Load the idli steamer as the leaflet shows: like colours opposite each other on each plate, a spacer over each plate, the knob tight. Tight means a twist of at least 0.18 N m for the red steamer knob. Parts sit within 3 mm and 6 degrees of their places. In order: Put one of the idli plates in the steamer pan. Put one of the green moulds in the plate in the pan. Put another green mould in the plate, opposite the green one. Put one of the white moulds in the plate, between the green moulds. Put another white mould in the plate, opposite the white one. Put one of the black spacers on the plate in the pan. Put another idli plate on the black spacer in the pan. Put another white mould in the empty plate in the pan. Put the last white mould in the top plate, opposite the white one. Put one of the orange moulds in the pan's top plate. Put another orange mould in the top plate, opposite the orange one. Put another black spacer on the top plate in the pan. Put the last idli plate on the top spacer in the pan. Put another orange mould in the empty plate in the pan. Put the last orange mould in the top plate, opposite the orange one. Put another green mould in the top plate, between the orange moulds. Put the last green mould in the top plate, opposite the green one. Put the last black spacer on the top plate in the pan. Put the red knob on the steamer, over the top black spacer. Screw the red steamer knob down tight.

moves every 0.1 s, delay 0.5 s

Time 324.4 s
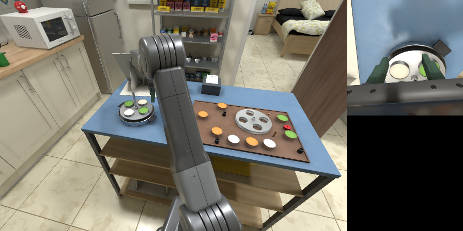C541 R479633440490599499519501402063e499540355

R553500492498501506500
R552501492498501506500
R552502492499501506500
R552503492499501506500
R552504492499501506500
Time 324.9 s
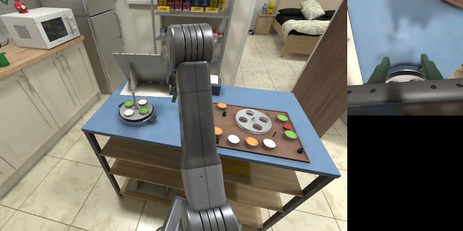C541 R507632436477597497517501401038e515535353

R552506492499501506500
R552506492499501506500
R552507493499501506500
R551508493499501506500
R550510492499501506500
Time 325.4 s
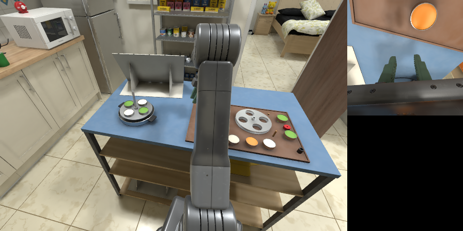C541 R532633433467594495515500401033e528536354

R546512492499501506500
R535513494499501504500
R521512497500501503500
R509507498
hold
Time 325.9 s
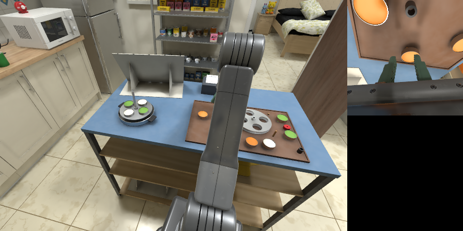C541 R560637429456590494514500401033e545542358

hold
hold
hold
hold
R499499500
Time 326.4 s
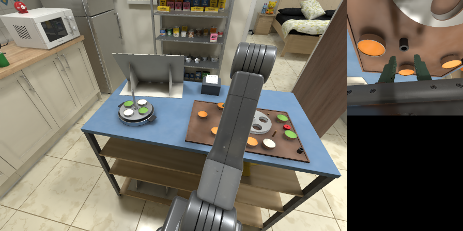C541 R574643427450586494512500401033e556549361

R498499500
hold
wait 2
R500506500
R501512500
R501515499
